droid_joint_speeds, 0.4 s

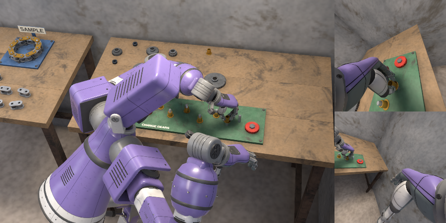R joints 82 104 9 117 112 -101 29, 320 -364 307, 0 0 -100, 100 0 0, 96, tips 15 -12 123, 21 106 124, 4 106 125, -13 107 122. L joints 117 22 -74 108 50 -95 67, 548 -8 62, 1 6 -100, -99 16 0, 10, tips 15 -34 124, 24 -58 125, 6 -59 125, -10 -43 56. Torso joints 292. Base. Camera -134 -956 1390, 27 61 -74, 88 -47 -6

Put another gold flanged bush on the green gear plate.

[0.00, 0.00, 0.00, 0.00, 0.00, 0.00, 0.00, 0.00, 0.000, 0.000, 0.000, 0.000, 0.000, 0.000, 0.000, 0.000, 0.000, 0.000, 0.000, 0.000, -0.05, 0.01, -0.03, 0.01, -0.05, 0.03, 0.02, 1.00, 0.000, 0.000, 0.000, 0.000, 0.000, 0.000, 0.000, 0.000, 0.000, 0.000, 0.000, 0.000, 0.000, 0.000, 0.000, 0.000]
